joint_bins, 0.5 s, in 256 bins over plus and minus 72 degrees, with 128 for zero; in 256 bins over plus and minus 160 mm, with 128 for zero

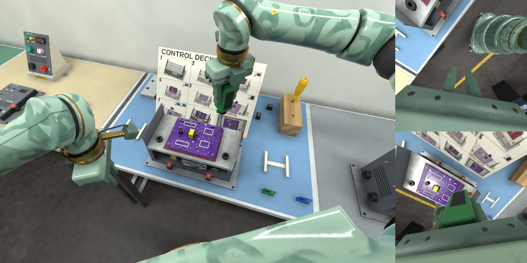R joints 91 40 -86 102 -130 113 12, 468 -186 288, 1 -1 -100, 22 -98 2, 42. L joints 59 38 -66 128 122 -137 42, 332 143 223, -2 1 -100, -100 1 2, 22. Torso joints 418. Base. Camera 113 -18 646, 58 -14 -80, -24 -97 0

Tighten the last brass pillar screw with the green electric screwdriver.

134 128 128 130 132 132 120 73 128 128 128 128 128 128 128 50 128 128 128 128
